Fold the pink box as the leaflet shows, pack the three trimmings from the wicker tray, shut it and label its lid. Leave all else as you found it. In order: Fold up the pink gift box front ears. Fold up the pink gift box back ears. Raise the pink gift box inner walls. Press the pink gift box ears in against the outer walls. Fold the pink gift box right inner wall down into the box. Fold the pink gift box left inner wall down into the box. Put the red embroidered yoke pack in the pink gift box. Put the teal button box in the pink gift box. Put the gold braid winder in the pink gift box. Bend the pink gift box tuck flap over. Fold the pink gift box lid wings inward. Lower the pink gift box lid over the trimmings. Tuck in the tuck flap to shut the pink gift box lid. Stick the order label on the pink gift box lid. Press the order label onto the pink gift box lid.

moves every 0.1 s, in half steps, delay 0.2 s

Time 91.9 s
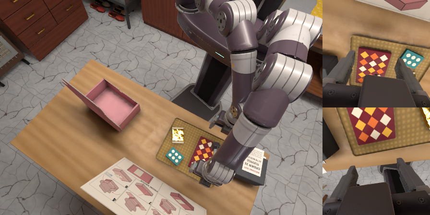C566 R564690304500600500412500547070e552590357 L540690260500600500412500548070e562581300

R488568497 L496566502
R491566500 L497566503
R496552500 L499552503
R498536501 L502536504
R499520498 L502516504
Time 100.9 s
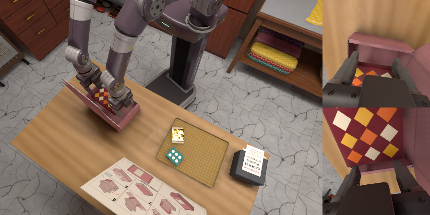C566 R421688362499600502438501421070e446584407 L459688332501600499437500422071e490575361

R503506492 L493506508
R501516493 L492516506503502501500
R501530493 L494530505
R502540495 L496542506
R505556496 L497556508
R505564496 L497566508
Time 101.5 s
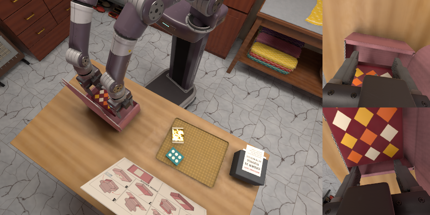C566 R421692362500600502438501421070e445588407 L458691332501600499437500422071e489578360

R505560496 L497564508
R505554496 L497556508
R506538493 L497540508
R506526495 L499526507
R503510497 L498512505
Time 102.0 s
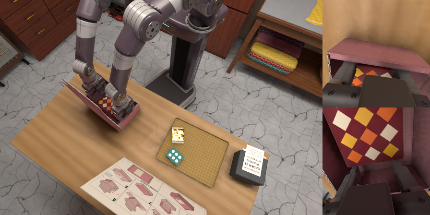C566 R421707362500600502438501421070e444601405 L458707332501600499437500422071e487591358

R501500497 L500504504
R497498499 L503498503
R496498502 L504498500
hold
hold
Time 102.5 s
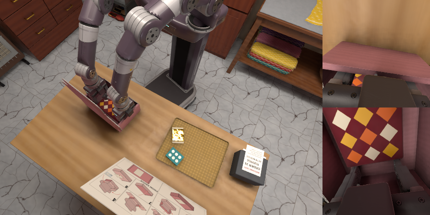C566 R420711362500600501438501421070e444605405 L459711332501600499437500422070e487594357

hold
hold
hold
R502496504
hold
hold
